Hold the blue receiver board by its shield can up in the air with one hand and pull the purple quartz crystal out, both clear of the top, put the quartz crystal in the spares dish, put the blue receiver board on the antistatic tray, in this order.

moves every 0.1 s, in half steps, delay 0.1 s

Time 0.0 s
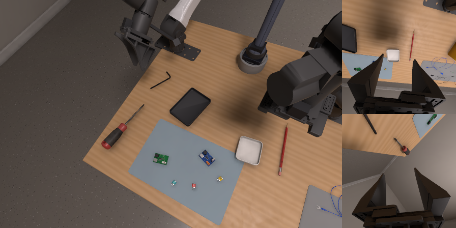C563 R460624357455555429553452430075 L561614311499600500584501446075

hold
R511500488503500500500 L498498496497508506500
R527500468507498501500 L498496490492520514500
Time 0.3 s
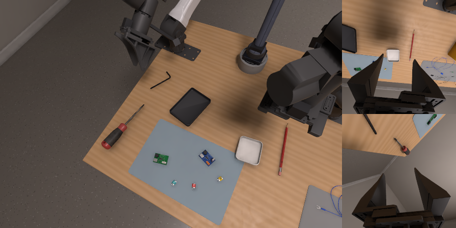C563 R460624357455555429553453430075 L561614310498600499583501445075

R545500446514498502500 L495494485487532523500
R560502424520496505500 L494490478483542530500
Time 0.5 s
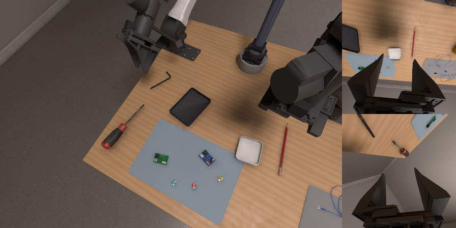C563 R463624354456557431553454429075 L561613310493600497579504439075

R570506407523496508500 L491488475479550535500
R577512397524494506460 L492488473477554536460
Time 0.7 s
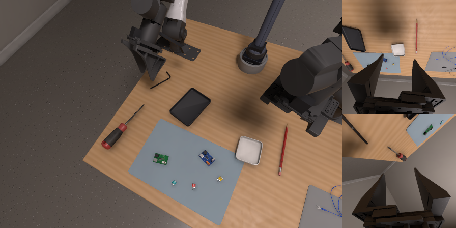C563 R469625346456561434555460427075 L560612307482598493569508428075

R582516394524494506460 L492488473477556539460
R584516395527494506460 L492486473476558541460
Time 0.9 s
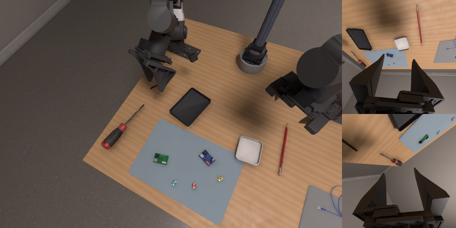C563 R478626333456566439557469424051 L560611304466593490550509414049

R583522397527494506475 L491486475476558543477
R578528398527494506500 L491488475476558541500
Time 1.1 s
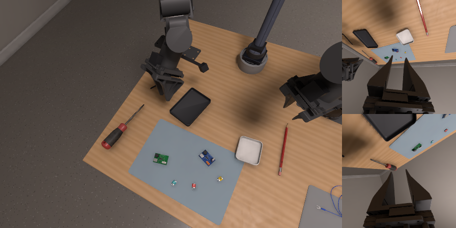C563 R484627326456569443559474423026 L559610303455589491536509407026

R577532397527494506500 L492490473476558541500
R576532398527494506500 L492494473476558541500
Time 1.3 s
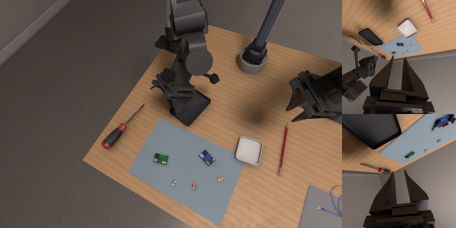C563 R491630316455573448561482423026 L558609300442581494517505402026

R573534404527496506500 L492498476476556541500
R565534418524496506500 L492502479479552538500
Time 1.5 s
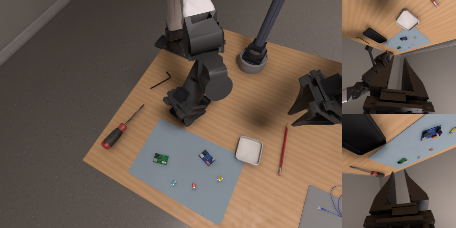C563 R499632306455576453563489423026 L557609298431572500498498400026

R554532436519496504500 L494506483481544532500
R544526453511498502500 L495510487485536527500
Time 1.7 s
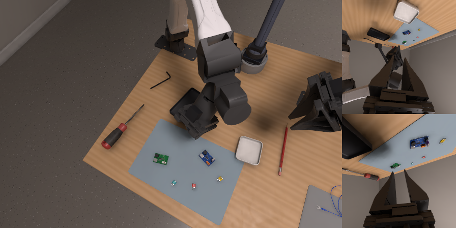C563 R505635298455579458564496423026 L557609296424564508482490402026

R529518469507500501500 L497508492491524519500
R514510485 L498504496495512509500
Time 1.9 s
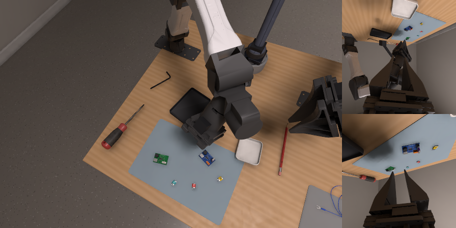C563 R508638294454580460564499423026 L556610295420558514473484405026

hold
hold
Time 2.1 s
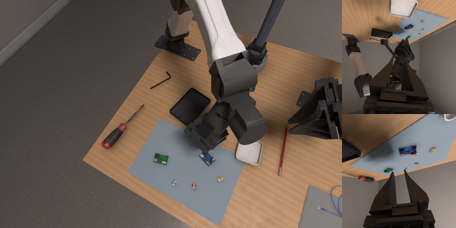C563 R509638293454580461564500423026 L556610294419557515470482406026

R501504499
R502516489499500499500
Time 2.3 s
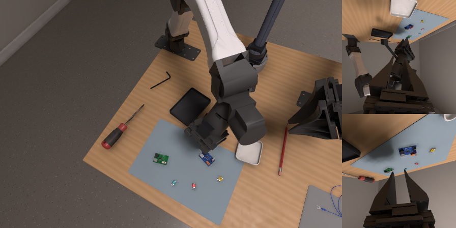C563 R510638293454580461564500423026 L556610294419557515470482406026

R502530477496500499500
R505542474494500497500
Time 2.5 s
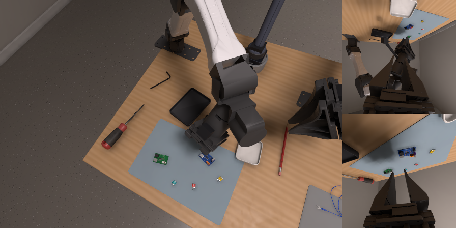C563 R510640292454580461564499423026 L556610294419557515470482406026

R503546479
R504542487497498497500
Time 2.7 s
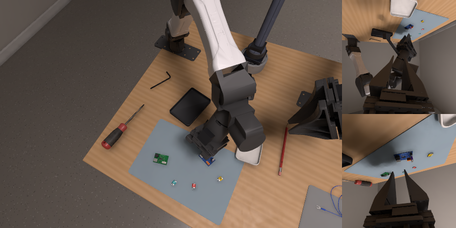C563 R510644289455580459564497423026 L556610294419557515470482406026

R503532494
R501520499
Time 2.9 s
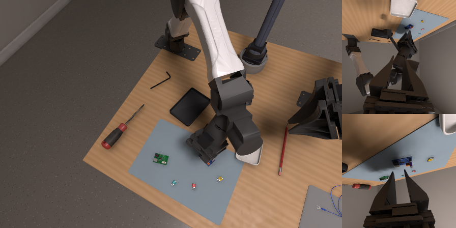C563 R510648288456580458565496424026 L556610294419557515470482406026

hold
hold
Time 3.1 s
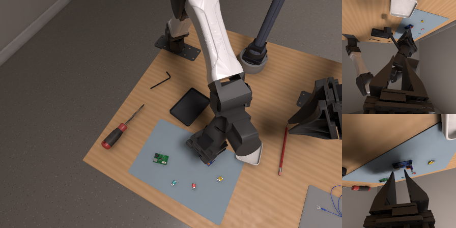C563 R510649288456579458565496424026 L556610294419557515470482406026

hold
R496510502501500501500
R494516503
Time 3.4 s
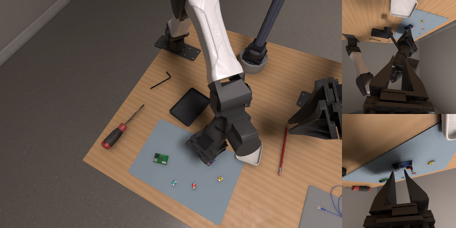C563 R510650288456579458565496424026 L556610294419557515470482406026

R494512503
R497506500
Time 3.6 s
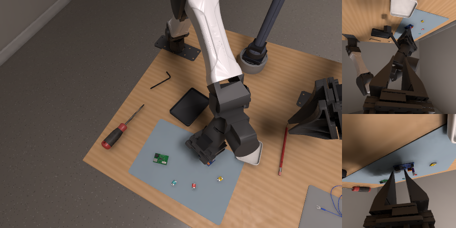C563 R510651288456580459564496424026 L556610294419557515470482406026

hold
R499502499500500500474
hold
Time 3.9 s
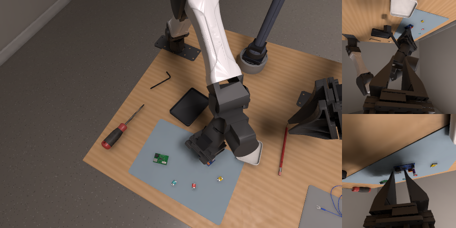C563 R510651288456580459565496424026 L556610294419557515470482406026

hold
R499502501
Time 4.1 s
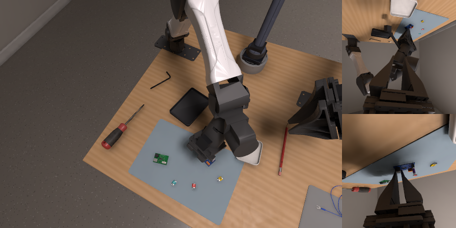C563 R510651288456579458564496424011 L556610294419557515470482406026

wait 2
R499484501497496497500 L480498504
R500466503493488493500 L461498507
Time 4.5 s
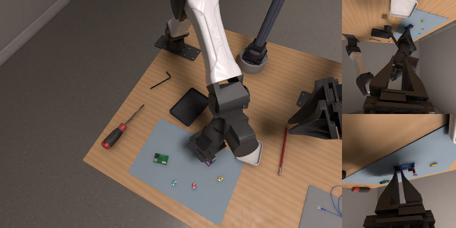C563 R510651288456579458564496424011 L556610294419557515470482406026

R502450504484476488500 L441498511
R503444506475466483500 L427498514
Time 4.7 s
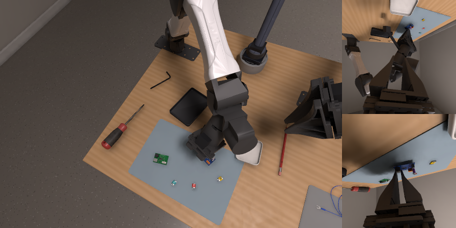C563 R509648289458579456567493426011 L553610295419557515470482406026

R502442513471460478500 L417502516
R502442518469458477500 L416504517
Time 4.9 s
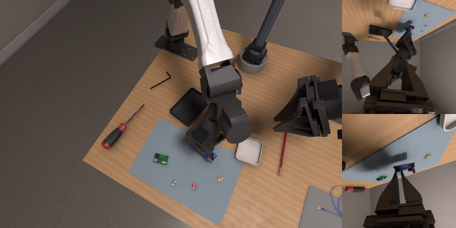C563 R510643289468578446573485434011 L547610296419557515470482406026

R502444527469456477500 L424508514
R501446534469456477500 L434512512
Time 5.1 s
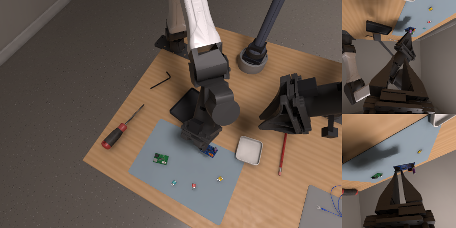C563 R510638291481574435580473446011 L539611298419557515470482406026

R501452537471458478500 L448516509
R501458537474464481500 L459516509
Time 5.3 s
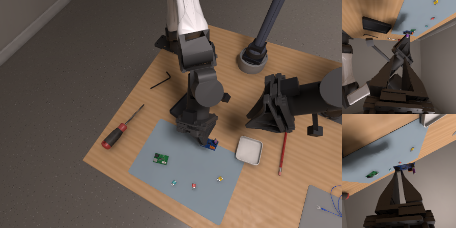C563 R510632294501566425584459465011 L531612299419557515470482406026

R501474525483476486500 L476512505
R499488513
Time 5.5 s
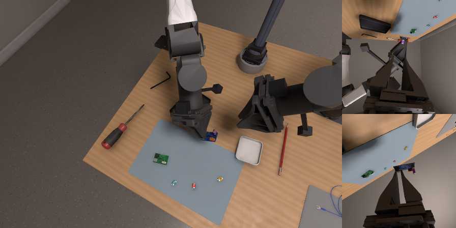C563 R510628298513559420585452478011 L528614300419557515470482406026

R500496503
hold
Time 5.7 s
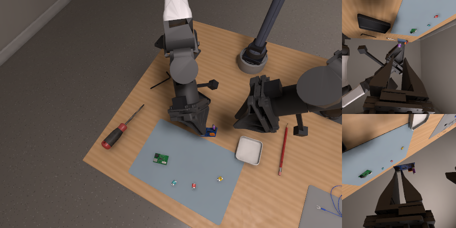C563 R510627299516558420585450481011 L527614300419557515470482406026

L496504499
L479518502503502500500
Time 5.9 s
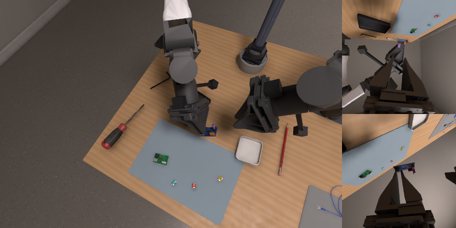C563 R510627299516558420585450481011 L527614300419557515470482406026

L461532504507502498500
L448542509508502500500
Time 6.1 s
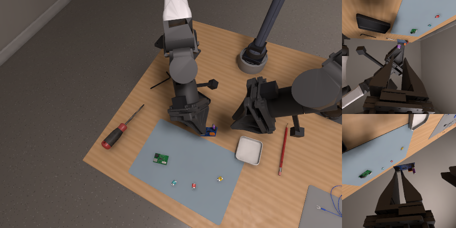C563 R510627299516558420585450481011 L524617301419557517469484406026

L447544513508502500500
L457536511
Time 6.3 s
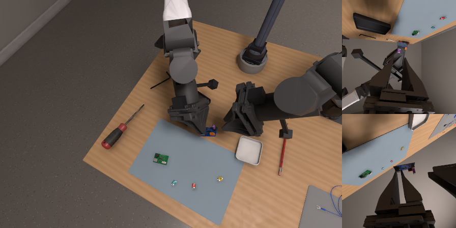C563 R510627299516558420585450481011 L520620301419556519468486406026

L468528508
L480516504
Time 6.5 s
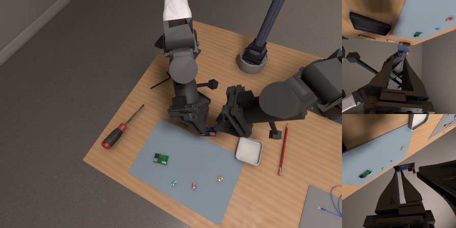C563 R510627299516558420585450481011 L516623303420556520468488406026

hold
hold
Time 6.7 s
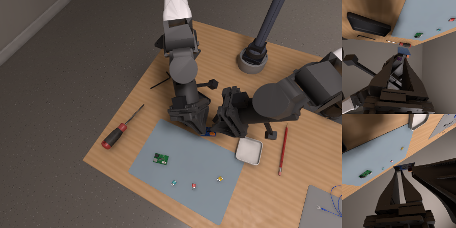C563 R510627299516558420585450481011 L514625303420556520468488406026

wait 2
L496498499501500501481
hold
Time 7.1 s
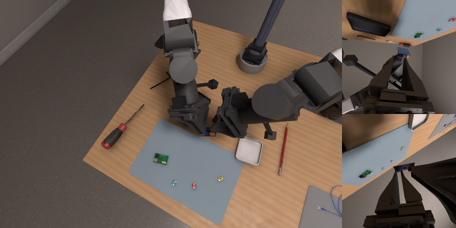C563 R510627299516558420585450481011 L514625303420556520468488406026

hold
hold
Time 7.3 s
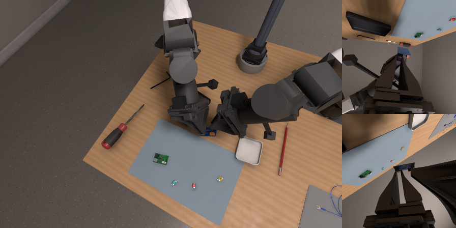C563 R510627299516558420585450481011 L514625303420556520468488406010

R500498500 L499498501
R500504503501498501500 L494488503500502506497
R502510507503496503500 L489480503499506510497
R500516511504496504500 L485472508501508514497
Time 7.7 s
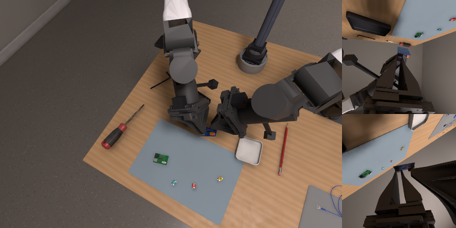C563 R510627299516558420585450481011 L514624303419556520468488406010

R499520513507496504500 L483462509501508517497
R499524516510494507500 L482452508501510520497
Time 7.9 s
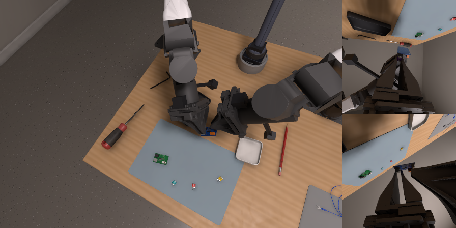C563 R510628299517557420585450482011 L514623303419555522467488406010

R499528518512494508500 L483448506499510521497
R496522516 L489462503498508517497
